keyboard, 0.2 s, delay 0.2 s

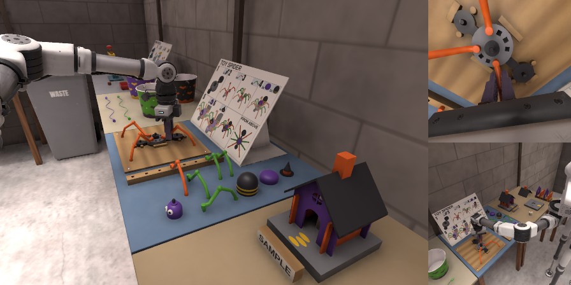R -155 373 797, 1 100 0, 17 0 99, 9. Base. Camera 414, 0 45 89, 100 -1 0

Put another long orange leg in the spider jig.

> z15
